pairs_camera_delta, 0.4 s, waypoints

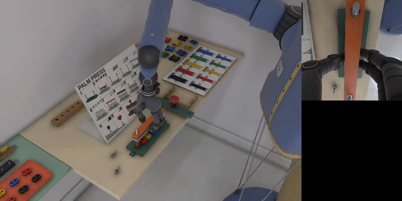R -8 106 1513, 0 76 65, 82 37 -43, 26, tips 0 -25 176, 15 23 178, -15 24 178. Camera 1156, 0 -76 -65

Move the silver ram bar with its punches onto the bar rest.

position x=+2 y=-58 z=-46 rotation rx=+0.2 ry=-0.6 rz=-0.5 grip=-15 thumb thumb_x=+0 thumb_y=+24 thumb_z=-11 index index_x=+0 index_y=-20 index_z=-8 middle middle_x=+0 middle_y=-20 middle_z=-8
